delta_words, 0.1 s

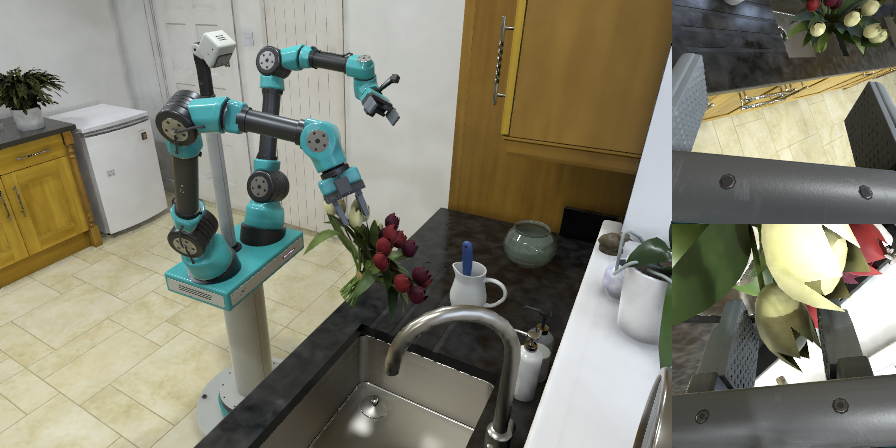R 28 501 1018, 39 88 -28, 92 -33 23, 41. L 147 422 1618, 27 29 -92, -76 -51 -39, 94. Camera 1748, -1 46 89, 100 3 0

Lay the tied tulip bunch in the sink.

R left 2 down 15 near 55 tipnear 1 cw 2 tipleft 1 close 10 L right 0
